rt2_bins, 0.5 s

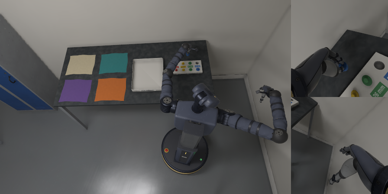R 374 -483 226, 0 0 -100, 100 0 0, 96, tips 15 -12 123, 21 106 124, 4 106 125, -13 107 122, -28 104 102. L 785 173 107, 1 1 -100, -100 8 -1, 5, tips 15 -37 124, 24 -56 125, 6 -57 125, -10 -41 57, -22 -41 52. Base. Camera -574 76 1734, 42 21 -88, 27 -96 -9

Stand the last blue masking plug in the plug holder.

0 128 128 128 128 128 128 0 128 128 128 128 128 128 128 128 128 128 128 128 128 128 128 96 60 128 128 128 106 255 128 128 128 128 128 128 128 128 128 128 127 127 128 127 127 128 128 128
